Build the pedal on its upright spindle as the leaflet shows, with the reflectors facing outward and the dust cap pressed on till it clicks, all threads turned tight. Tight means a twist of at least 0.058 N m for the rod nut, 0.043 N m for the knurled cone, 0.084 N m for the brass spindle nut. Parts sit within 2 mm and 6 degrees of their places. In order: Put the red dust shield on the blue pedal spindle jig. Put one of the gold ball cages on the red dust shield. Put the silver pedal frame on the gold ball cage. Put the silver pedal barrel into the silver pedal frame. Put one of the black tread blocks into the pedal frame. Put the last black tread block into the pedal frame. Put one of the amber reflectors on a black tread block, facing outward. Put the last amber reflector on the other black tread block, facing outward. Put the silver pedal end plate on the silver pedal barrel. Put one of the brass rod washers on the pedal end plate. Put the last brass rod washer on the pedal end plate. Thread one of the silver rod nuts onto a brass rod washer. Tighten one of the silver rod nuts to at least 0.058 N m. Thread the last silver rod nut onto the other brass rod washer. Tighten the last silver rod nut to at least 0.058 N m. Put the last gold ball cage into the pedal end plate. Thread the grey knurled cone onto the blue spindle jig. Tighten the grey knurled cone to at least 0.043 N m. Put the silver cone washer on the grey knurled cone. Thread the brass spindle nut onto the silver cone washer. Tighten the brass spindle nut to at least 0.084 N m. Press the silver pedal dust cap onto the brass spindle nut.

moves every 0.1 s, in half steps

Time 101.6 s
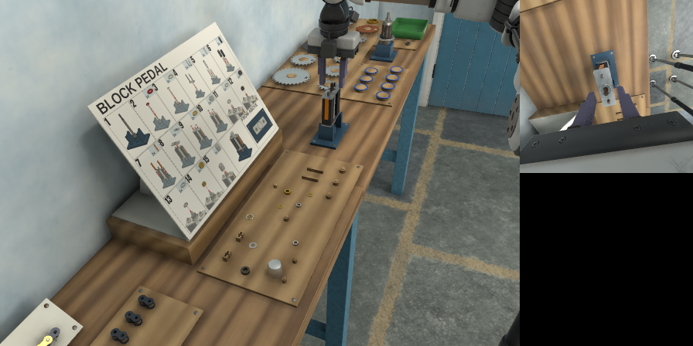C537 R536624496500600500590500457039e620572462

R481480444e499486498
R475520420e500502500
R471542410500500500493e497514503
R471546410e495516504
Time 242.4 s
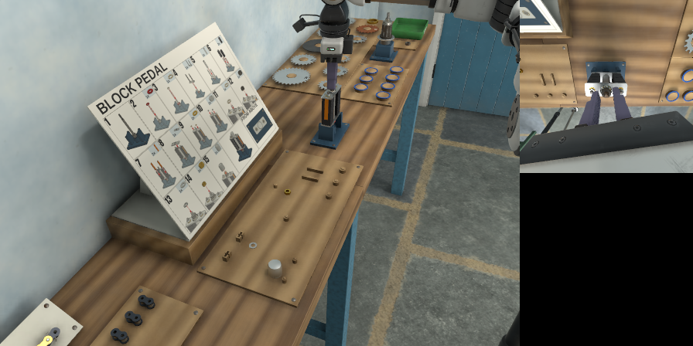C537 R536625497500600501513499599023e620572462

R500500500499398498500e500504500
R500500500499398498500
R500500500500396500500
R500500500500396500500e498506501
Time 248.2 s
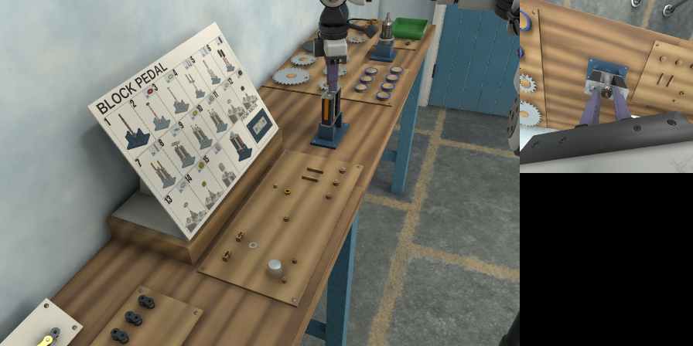C537 R536626497500600500507500400023e619565461

R500498500500406500500e501510502
R500498500500398500500
R500496500500396500500e501512502
R500496500499396498500
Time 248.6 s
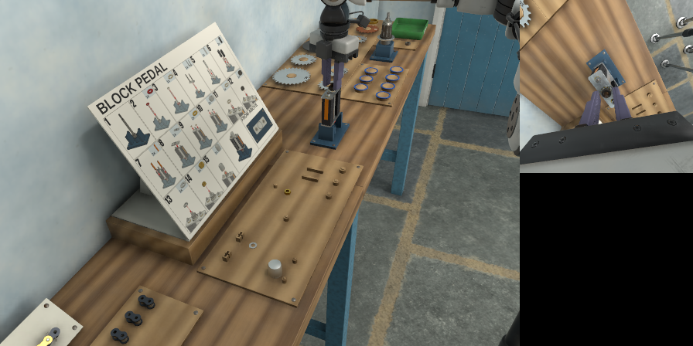C537 R536625496500600500575501434023e620568462

R500496500500396497500e498506501
R500500500500396500500
R500500500500396500500e503508500
R500500500499398498500
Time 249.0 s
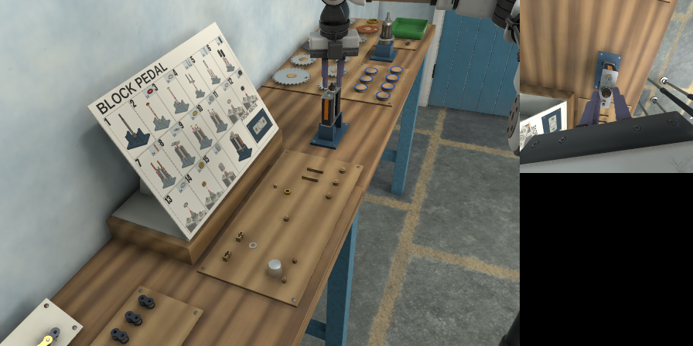C537 R536625497500600500600500506023e620570462

R500500500500398497500e498508501
R500500500500396500500
R500500500500396500500e498504501
R500500500499396498500
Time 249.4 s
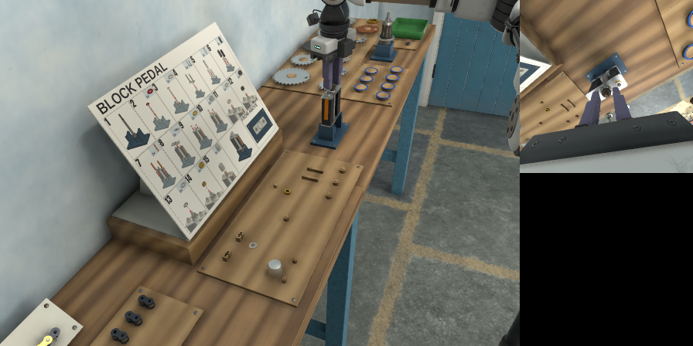C537 R536625497500600500567500575023e620572462

R500500500499396498500
R500500500500396500500e498506501
R500500500500396500500
R500500500500396500500e498506501
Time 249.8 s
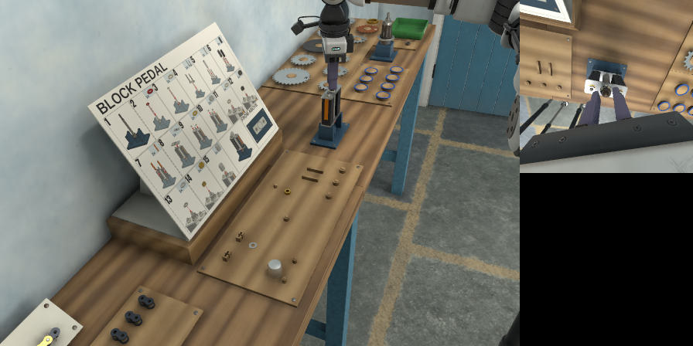C537 R536625497500600500494500600023e620573463

R500500500500396500500
R500500500502398499500e500502500
R500500500502398499500
R500500500500396500500e498506501
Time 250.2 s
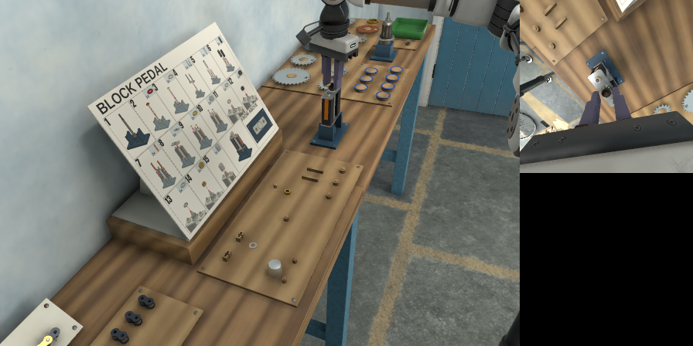C537 R536625497500600501432500574023e619575463

R500502500499396498500
R500504500500396500500e498506501
R500504500500396500500
R500504500500396500500e500502500
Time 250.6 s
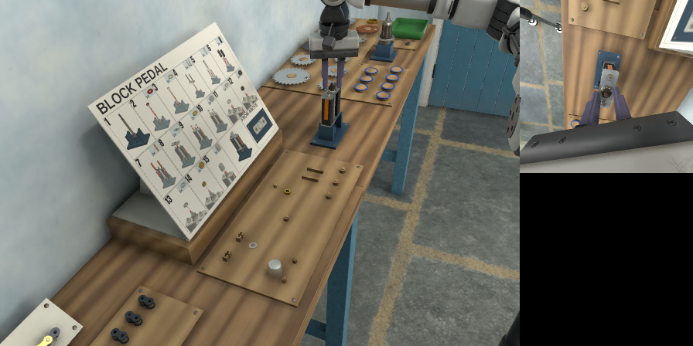C537 R536625497500600500400500494023e619577463

R500504500500396500500
R500504500500398500500
R500502500500420500500e500500500
R500502500502462499500
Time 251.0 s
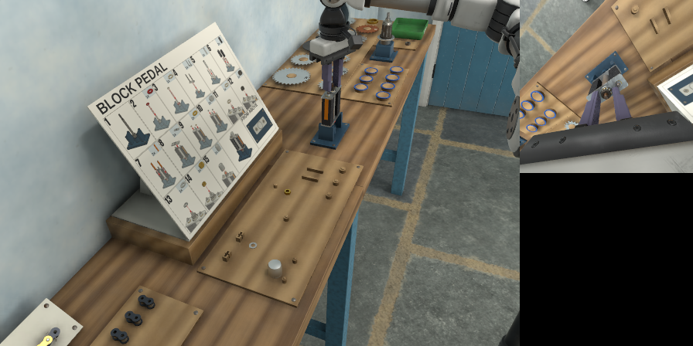C537 R536626497500600500424500435023e619577463

R500500500502490499500
hold
hold
hold
R500498500500502500496
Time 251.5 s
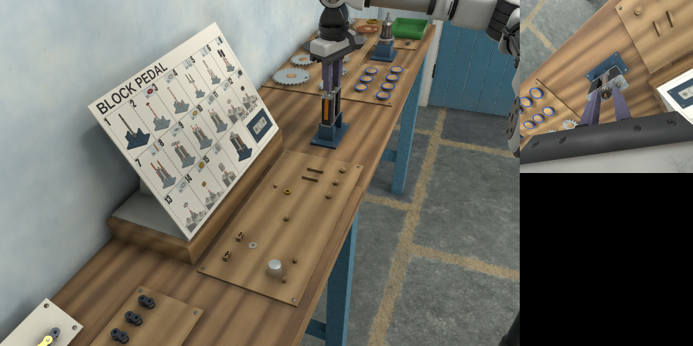C537 R536626496500600501425501434023e619577463

hold
hold
hold
R500500500500500500496
